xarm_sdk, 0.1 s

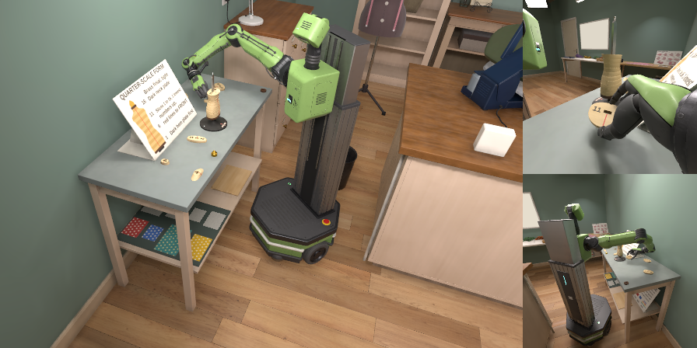R 358 -379 846, -34 56 -76, 51 78 35, 33, tips 16 13 125, 15 79 125, 7 44 65, -10 41 57. Base. Camera 1089 1217 1811, -43 -64 -64, -85 52 6
arm.set_servo_cartesian([358.0, -379.5, 845.8, 155.2, -33.4, 161.1])
arm.set_gripper_position(293)
arm.move_thumb(15.7, 13.4, 124.6)
arm.move_index(15.2, 79.4, 125.4)
arm.move_middle(6.5, 43.6, 64.7)
arm.move_ring(-9.9, 41.2, 57.0)
base.move(0.0, 0.0, 0.0)

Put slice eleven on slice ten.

arm.set_servo_cartesian([368.0, -367.4, 846.8, 153.5, -33.7, 157.6])
arm.set_gripper_position(163)
arm.move_thumb(16.1, 25.7, 123.5)
arm.move_index(16.3, 67.6, 124.2)
arm.move_middle(6.5, 44.6, 63.0)
arm.move_ring(-9.9, 41.2, 56.8)
